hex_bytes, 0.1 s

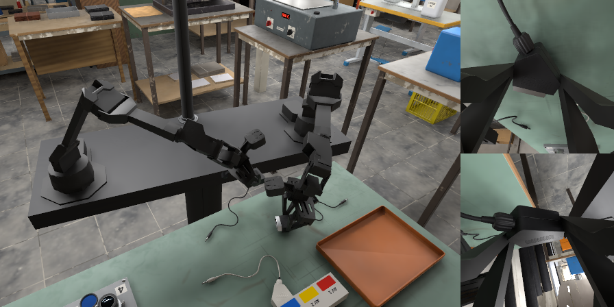R 87 639 699, 57 75 33, -46 -4 89, 50. L 175 690 565, -28 96 -4, 7 -2 -100, 46. Camera 718, 1 62 78, 100 -2 0

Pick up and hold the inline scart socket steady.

8A47BE7427907CF87865982B7E174C72C837831746
